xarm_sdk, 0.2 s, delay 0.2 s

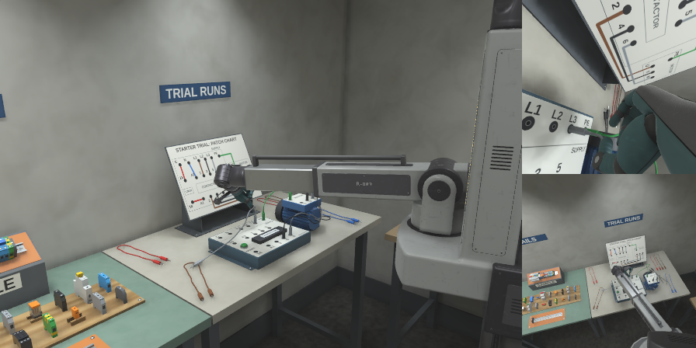R 728 -182 120, -53 -41 -74, 64 -77 -3, 4, tips 18 31 104, 18 64 105, 6 37 87, -8 32 78, -18 32 70. Base. Camera 34 1213 667, 41 -88 -26, -91 -42 -1
arm.set_servo_cartesian([728.1, -181.6, 120.5, -177.9, 42.0, 41.1])
arm.set_gripper_position(40)
arm.move_thumb(17.5, 31.0, 104.2)
arm.move_index(18.1, 64.1, 104.9)
arm.move_middle(6.5, 36.8, 87.5)
arm.move_ring(-8.3, 31.7, 78.2)
arm.move_little(-18.3, 32.1, 70.4)
base.move(0.0, 0.0, 0.0)

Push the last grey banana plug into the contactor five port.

arm.set_servo_cartesian([737.1, -86.7, 121.9, -176.8, 31.0, 47.6])
arm.set_gripper_position(0)
arm.move_thumb(17.8, 32.7, 103.2)
arm.move_index(18.9, 59.7, 103.3)
arm.move_middle(6.5, 36.1, 86.1)
arm.move_ring(-8.9, 31.1, 77.0)
arm.move_little(-17.8, 32.1, 70.3)
base.move(0.1, 0.0, 0.0)
